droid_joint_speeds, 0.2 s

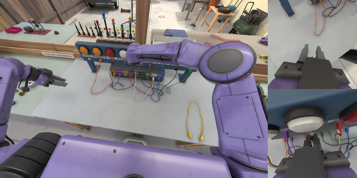R joints 121 -6 50 72 -58 -62 90, 622 52 174, 50 -1 -87, -2 -100 0, 12. L joints 150 117 53 109 -47 -114 -5, 409 489 183, 35 -35 -87, -71 -71 0, 29. Torso joints 741. Base. Head 7 56. Camera 121 9 625, 55 7 -83, 12 -99 0

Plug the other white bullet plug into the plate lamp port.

[-0.03, -0.05, -0.03, -0.09, -0.03, 0.00, -0.02, 1.00, 0.00, 0.00, 0.00, 0.00, 0.00, 0.00, 0.00, 0.69, 0.000, 0.000, 0.000, 0.00, 0.00, 0.00]
